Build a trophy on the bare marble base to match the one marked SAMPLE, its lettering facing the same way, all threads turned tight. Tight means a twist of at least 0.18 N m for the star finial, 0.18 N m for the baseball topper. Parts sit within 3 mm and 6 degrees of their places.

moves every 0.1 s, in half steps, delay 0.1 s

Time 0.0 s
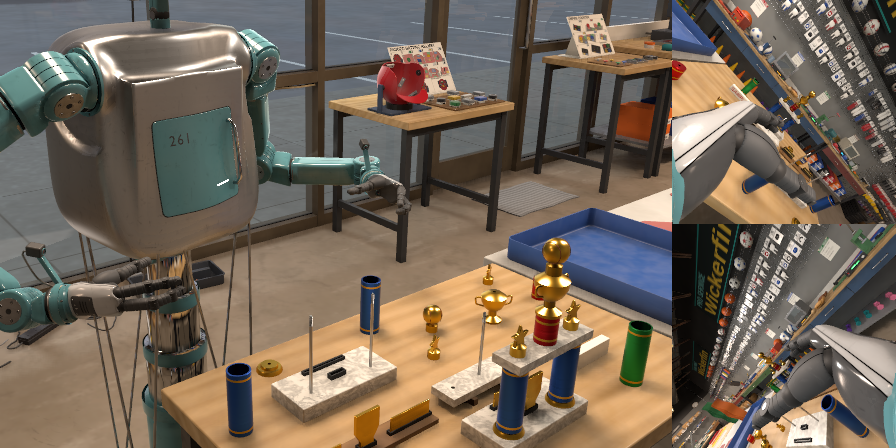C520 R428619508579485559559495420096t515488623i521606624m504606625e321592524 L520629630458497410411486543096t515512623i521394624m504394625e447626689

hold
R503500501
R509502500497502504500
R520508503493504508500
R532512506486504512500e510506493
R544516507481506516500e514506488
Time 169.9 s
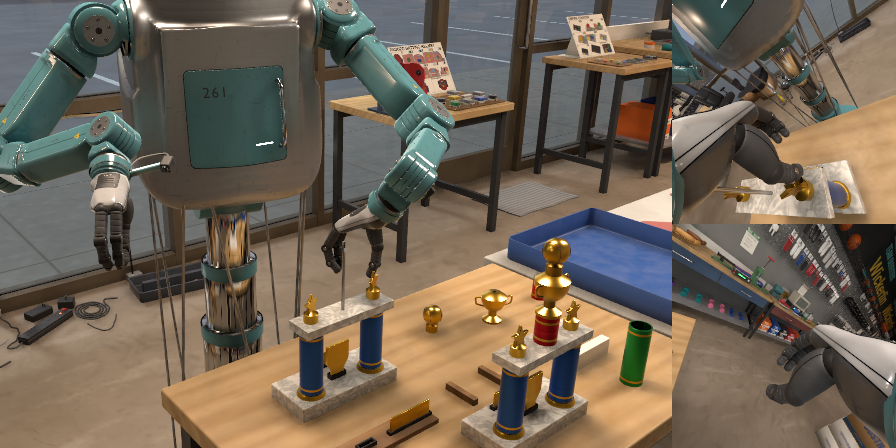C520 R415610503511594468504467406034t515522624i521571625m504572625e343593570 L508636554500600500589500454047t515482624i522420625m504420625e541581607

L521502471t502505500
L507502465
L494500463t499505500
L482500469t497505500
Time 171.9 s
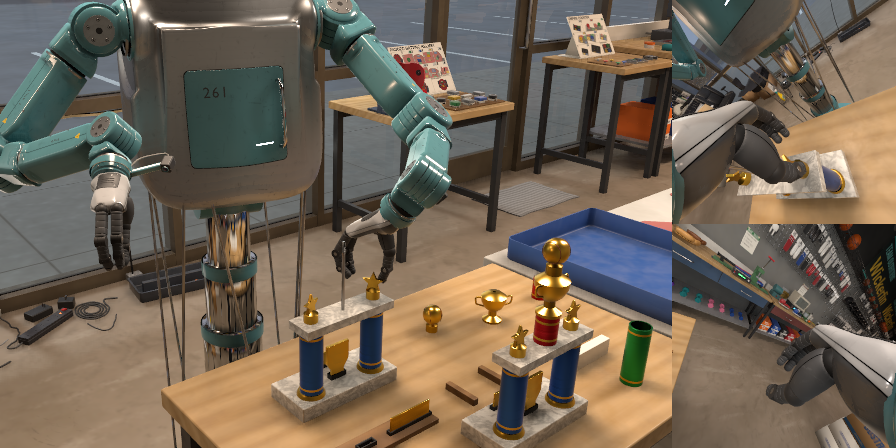C520 R415611503511594468504467406034t515522624i521571625m504572625e343593570 L512637548500600501589501455048t519483624i522420625m504420625e539580602

Lt496505500
L499500498
Lt496502500
L496500497t496500500
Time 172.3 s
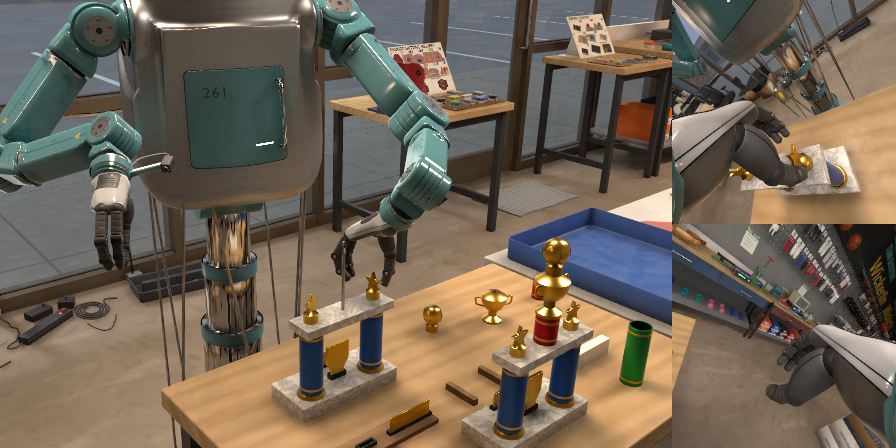C520 R415610503511594468504467406034t515522624i521571625m504572625e343593570 L511637546500600501589500455053t517488624i522420625m504420625e537579600

L486500489
L476500483t496499500
L467500488t496498500e486496487
L464500500t497497500
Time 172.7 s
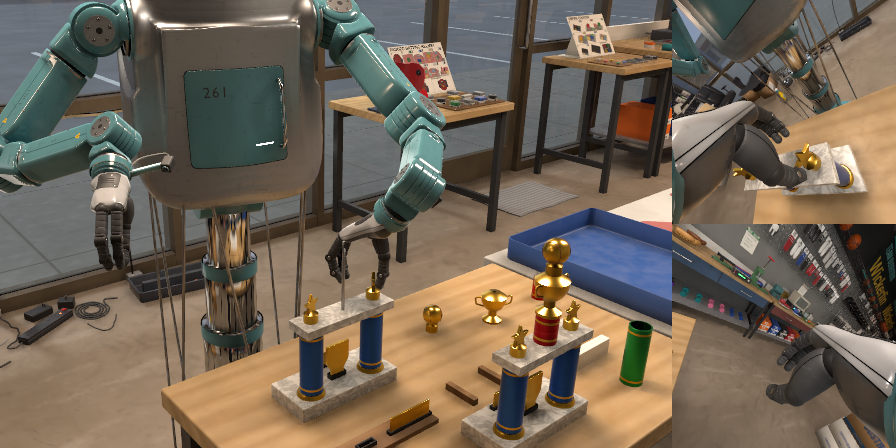C520 R415611503511594468504467406034t515522624i521571625m504572625e343593570 L508637544500600501589500455054t515490624i522420625m504420625e535578598

L467500515t498496500
L474500527t500495500
L487502536
L501502538t503496500
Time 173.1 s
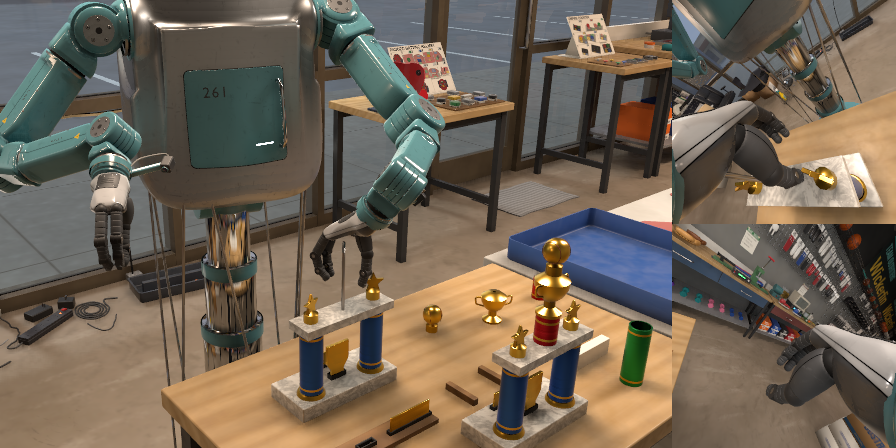C520 R415611503511594468504467406034t515522624i521571625m504572625e343592570 L501637547500600500589500454052t511488624i522420625m504420625e535580599

L516502532t504497500
L526500525t504497500
L532500515t505498500
L537500501
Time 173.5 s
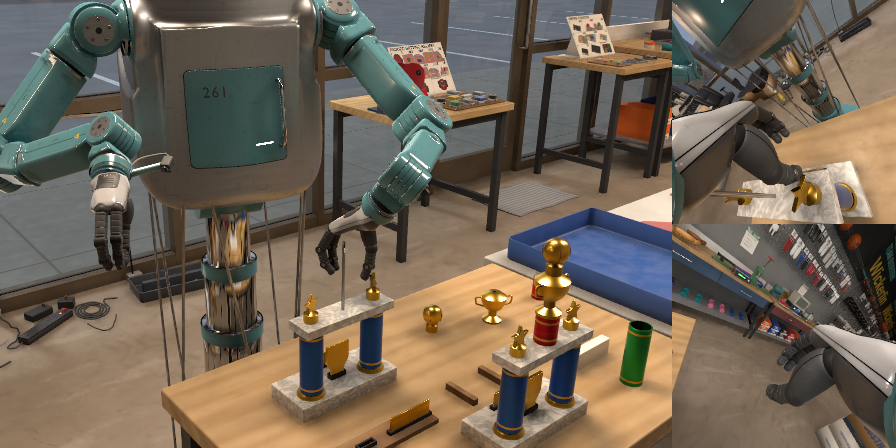C520 R415611503511594468504467406034t515522624i521571625m504572625e343592570 L505637553500600500589500454047t513483624i522420625m504420625e540582606

L536502486t504503501
L527502475t503505501
L514500466t501506501
L501500463t499506500
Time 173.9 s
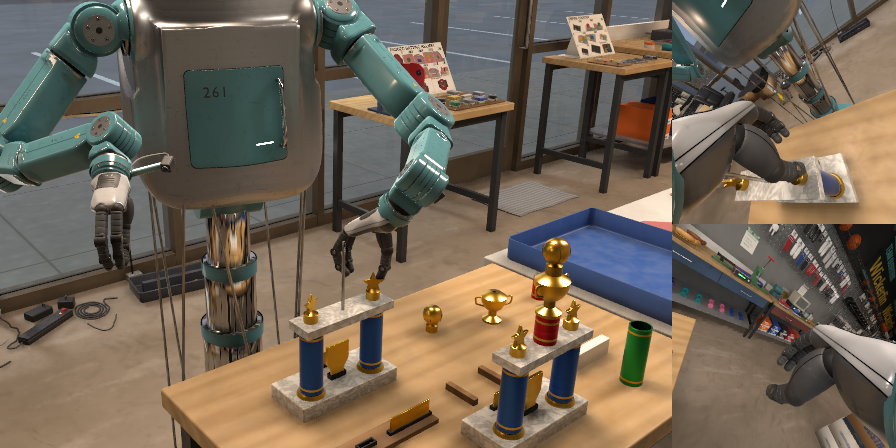C520 R415611503511594468504467406034t515522624i521571625m504572625e343592570 L511637550500600501589501454047t519483625i522420625m504420625e541580605

L487500466
L475500473t497504500
L467500483t496503500
L464500496t495501500
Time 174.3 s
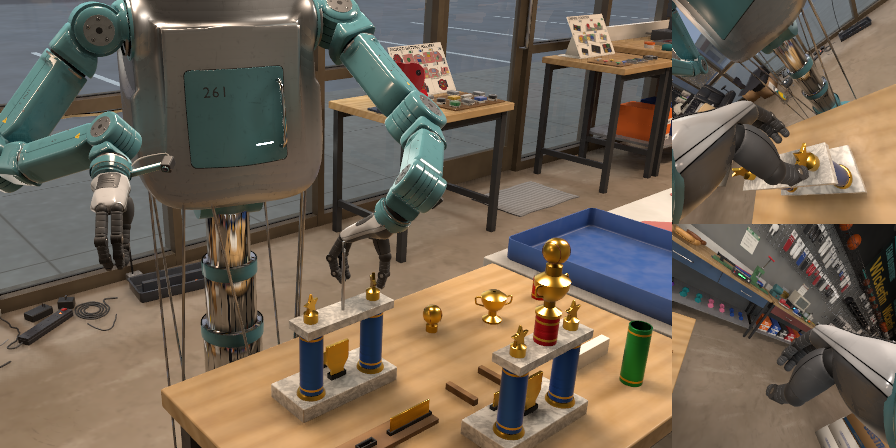C520 R415611503511594468504467406034t515522624i521571625m504572625e343592570 L508637544500600501589501455054t519489625i522420625m504420625e536578598

L465500511t495498499
L472500524t496496499
L483500533t498495499
L496500536t500495500
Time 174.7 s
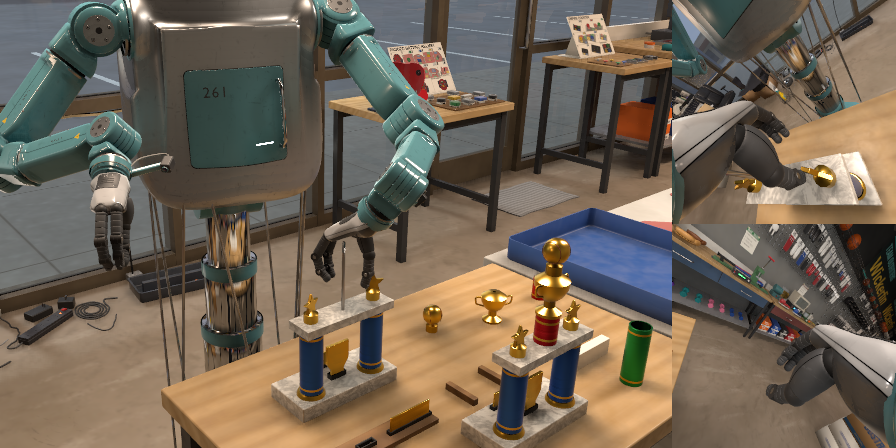C520 R415611503511594468504467406034t515522624i521571625m504572625e343592570 L502637547500600500589500454055t513490624i522420625m504420625e535580599

L511502535t502495500
L524502528t503495500
L532500517t504496500
L537500506
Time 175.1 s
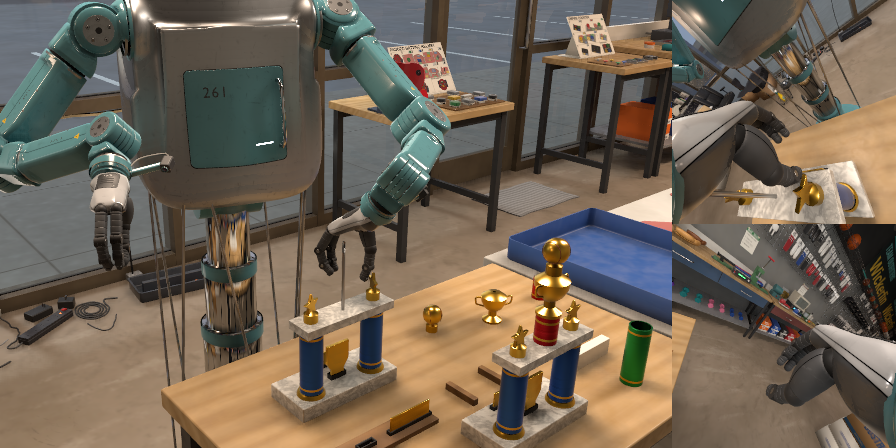C520 R415611503511594468504467406034t515522624i521571625m504572625e343592570 L505637553500600500589500454048t512484624i522420625m504420625e539582606

L536502491t504502501
L531502482t503504501
L528500488t502505501
L523500497t500506500
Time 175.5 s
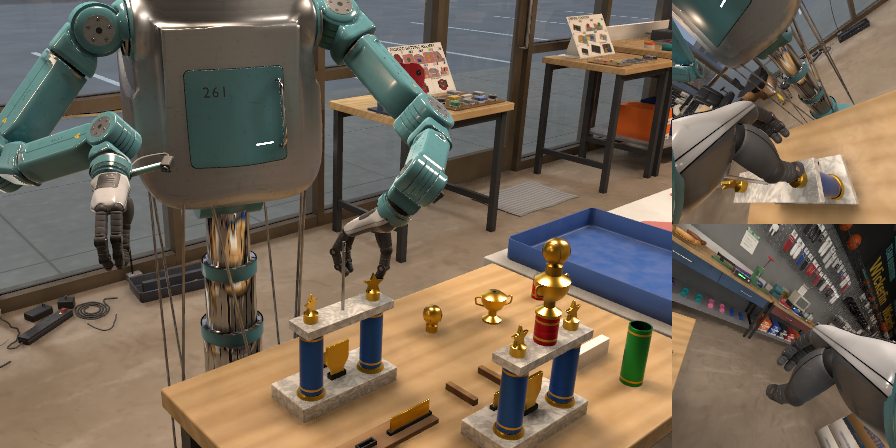C520 R415611503511594468504467406034t515522624i521571625m504572625e343592570 L511637552500600501589501454046t517482624i522420625m504420625e541581605

L515500490t499506500
L508500476t498502500
L501500463
L496502462500494500500
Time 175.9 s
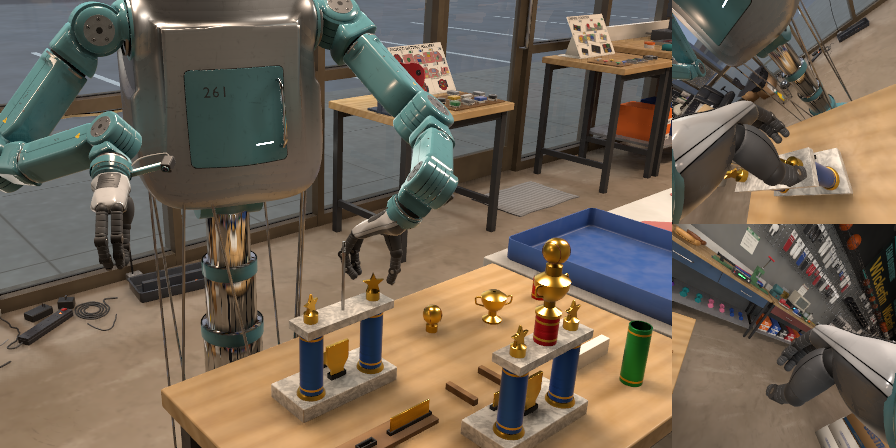C520 R415610503511594468504467406034t515522624i521571625m504572625e343592570 L515637548500600501589501454052t516487624i522420625m504420625e540579603

L496502475499462498500e508500507
L501500493499426498500
L505500502500408500500
L504500503500404500500
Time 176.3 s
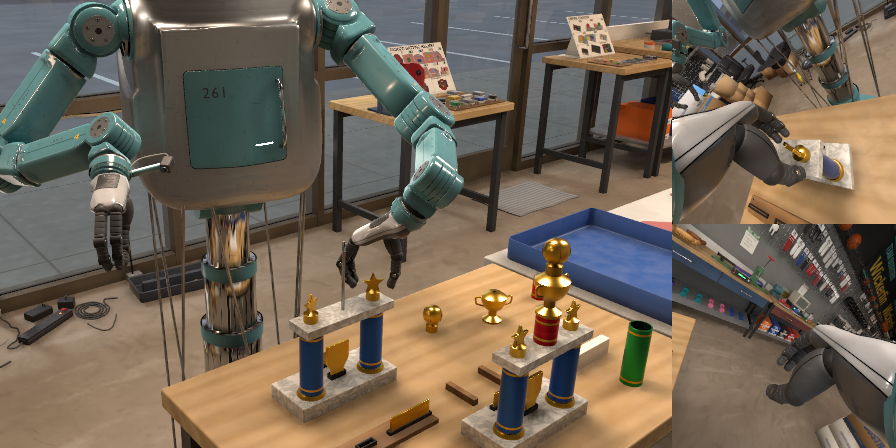C520 R415611503511594468504467406034t515522624i521571625m504572625e343593570 L514637544500600501599500489051t515487624i522420625m504420625e541579604

L503500501500402500500
L501500502500402500500
L502500504498404501500
L502500504497406499500
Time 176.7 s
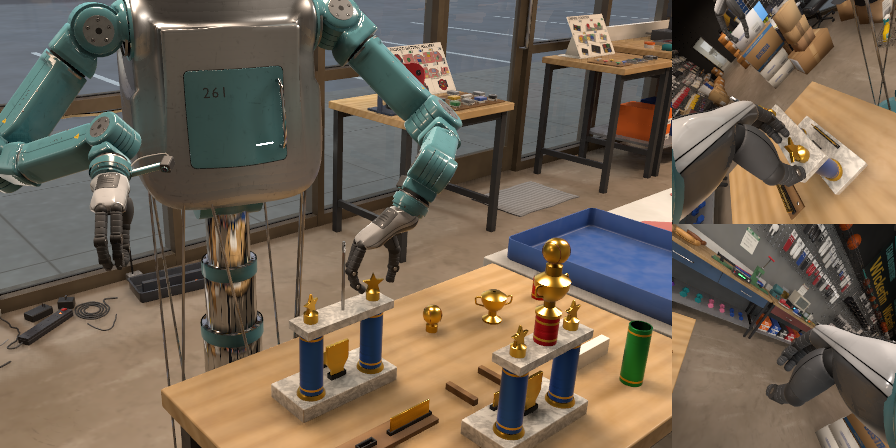C520 R415611503511594468504467406034t515522624i521571625m504572625e343593570 L515638544501600502582498557051t515487624i522420625m504420625e548585622

L501498502497406499500
L498498501498410501500
L500498500498442501500
hold
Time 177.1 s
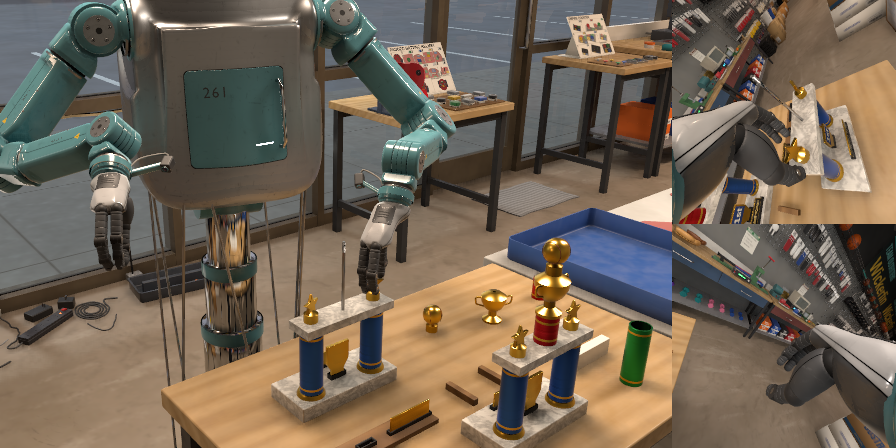C520 R415611503511594468504467406034t515522624i521571625m504572625e343593570 L515637544500600501530499595051t515487624i522420625m504420625e547590634

hold
hold
hold
hold
L498500501
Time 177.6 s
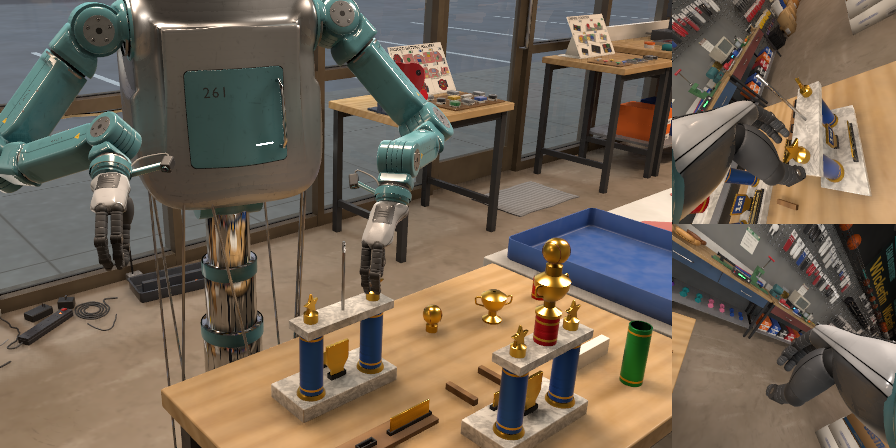C520 R415611503511594468504467406034t515522624i521571625m504572625e343593570 L515637544500600500527500596051t515487624i522420625m504420625e546591635

L499502503
hold
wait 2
Lt500494500i500506500m500505500
Lt500488500i500511500m500511500
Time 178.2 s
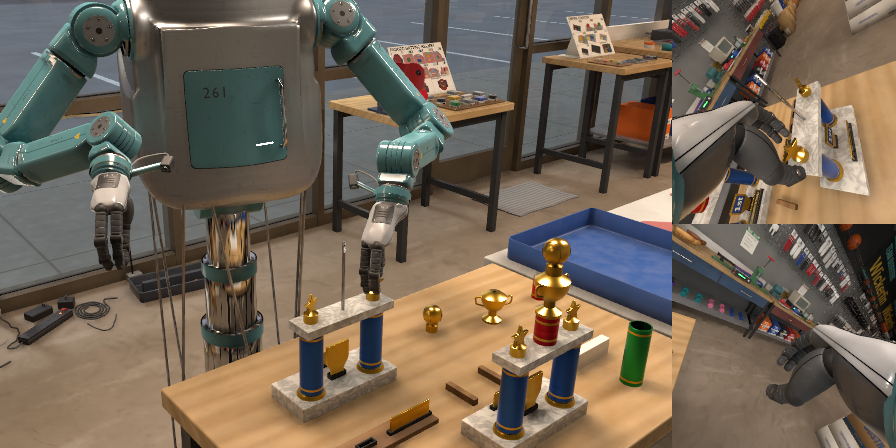C520 R415611503511594468504467406034t515522624i521571625m504572625e343593570 L515638545500600500527500596051t515487625i522420625m504420625e546591636

Lt500488500i500512500m500511500
Lt500489500i500512500m500511500
Lt500491500i500505500m500504500
Lt500496500i500505500m500504500
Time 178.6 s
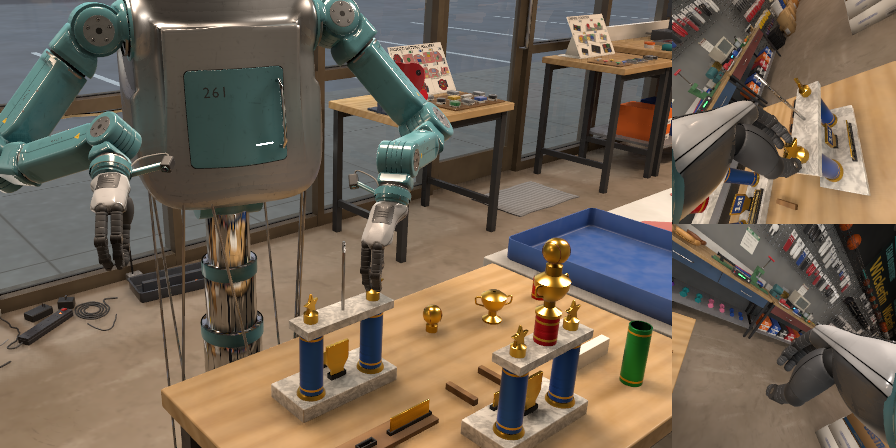C520 R415611503511594468504467406034t515522624i521571625m504572625e343593570 L515638545500600500527500596024t515473625i522435626m504433625e546591636

Lt500500499i500501500m500500501
Lt500495498i499506499m500503500
Lt500498500i500501500
Lt500497499i500503499
Lt501491498i500506498m501504499
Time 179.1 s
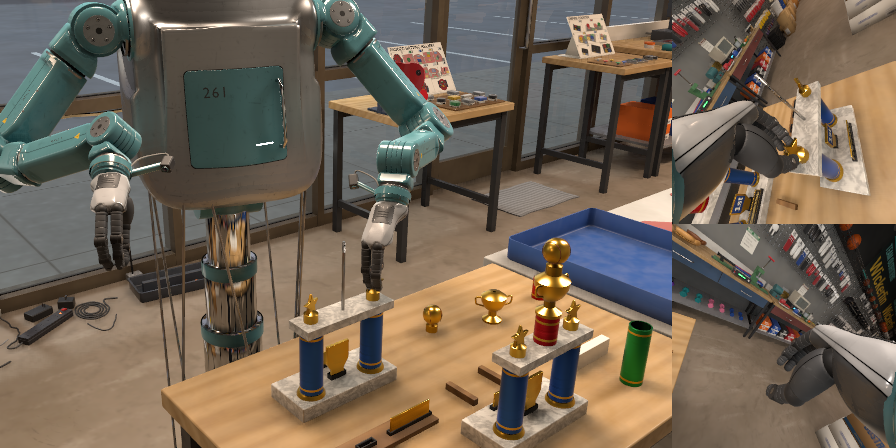C520 R415611503511594468504467406034t515522624i521571625m504572625e343593570 L515638545500600500527500596015t516468623i521439625m504436625e546591636

Lt499500500i499500500m500501500
L499500498500522500500t500496499i500503499m500502499
L497500499501562502500e520472474
L499500498501590502500
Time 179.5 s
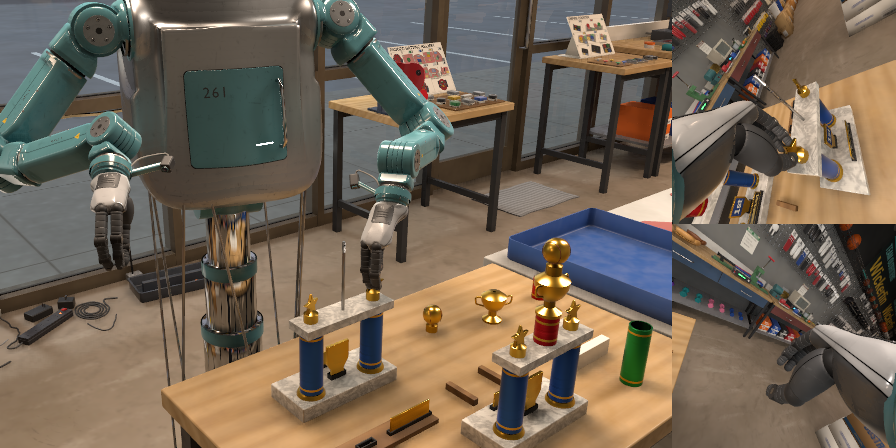C520 R415611503511594468504467406034t515522624i521571625m504572625e343593570 L515638545500600500533500595011t516466623i521441625m504439625e546591635

L499500498500600500500t500499500i500502500
L499500498500602500500m500500501
L497500499501602502500t498499500
L497500499501602502500t497499500
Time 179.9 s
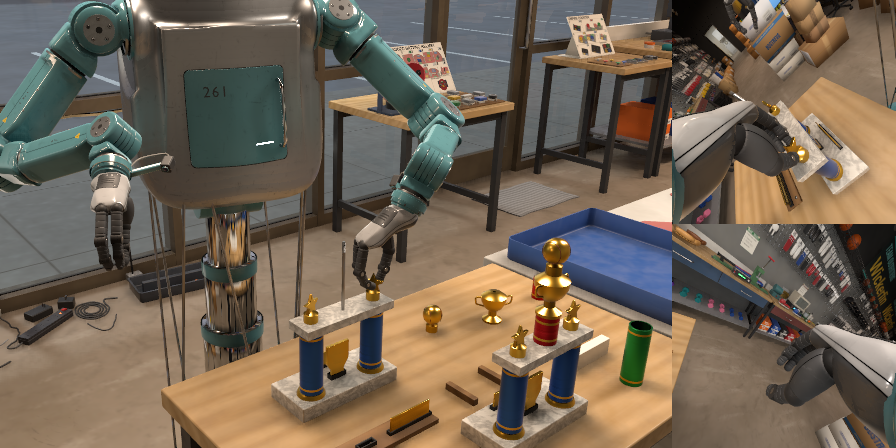C520 R415611503511594468504467406034t515522624i521571625m504572625e343592570 L515638544501600501586499551011t517466623i521440625m504439624e549584623

L497500499500602500500t497500500i500502500m500499500
L496500500500602500500t496500500i500501500
L496500502500602500500t496501500
L498500501500578500500m500499500
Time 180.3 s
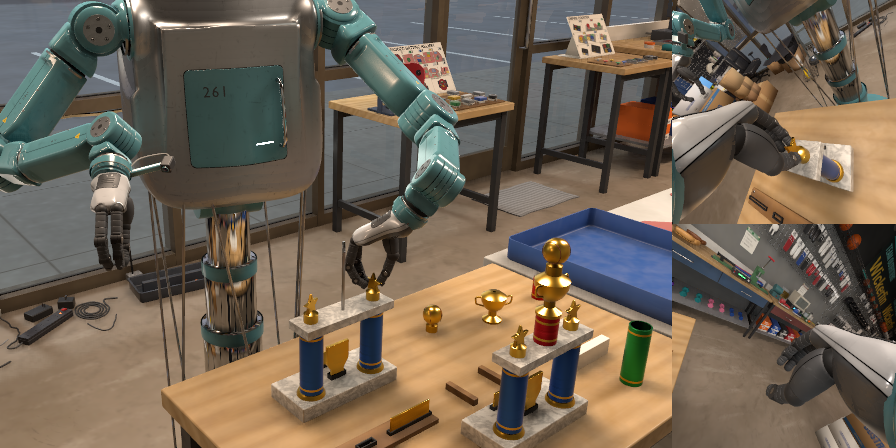C520 R415611503511594468504467406034t515522624i521571625m504572625e343592570 L514637544500600501598500479014t519468624i521439626m504438625e541578604

L500500500500538500500i501501499
hold
Lt494500500i501500499
Lt494499500i501501500m500501500
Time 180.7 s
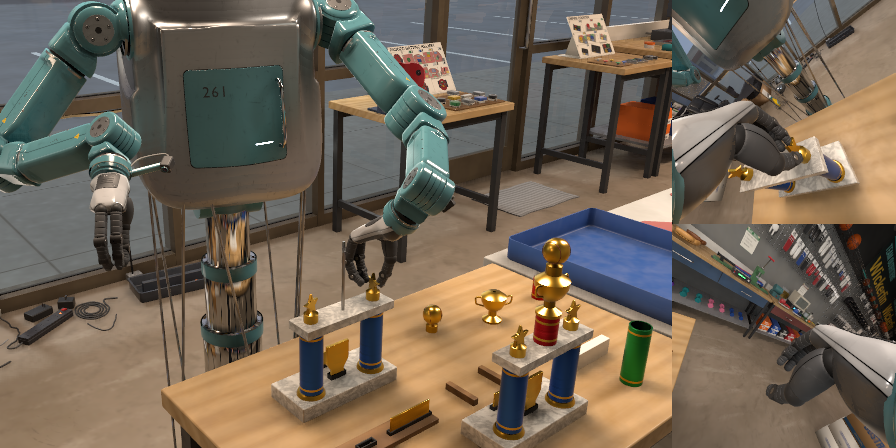C520 R415611503511594468504467406034t515522624i521571625m504572625e343592570 L514637544499600500584501446015t521468624i520438625m504438625e535575595

Lt494497499i501502499
Lt494495499i501504499m500502500
Lt494496499i501503499m500501500
Lt494497499
Lt494501500i501500500m500497500
Lt494506500i501495500m500493500
Lt493510500i501491500m500490500
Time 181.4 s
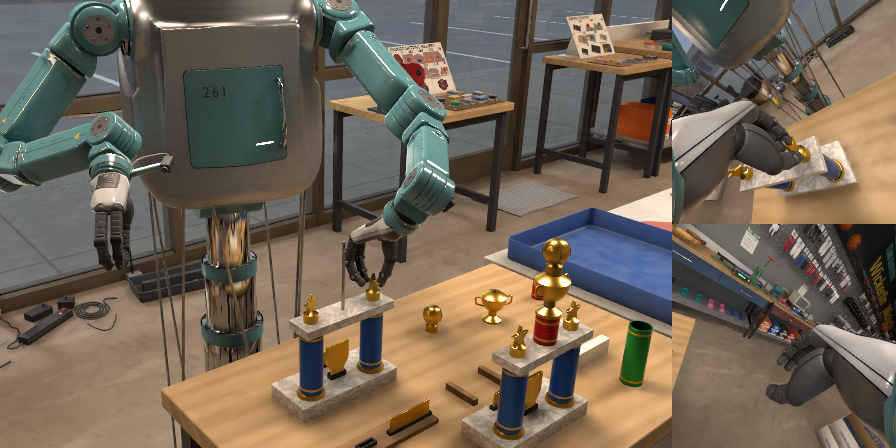C520 R415611503511594468504467406034t515522624i521571625m504572625e343592570 L514637544500600500585501447014t522468624i521438625m504439625e535575595

Lt493510500i501491500
L500500500500502500500t494508500i500493500
Lt496505500i500497500
Lt497503500i499500500
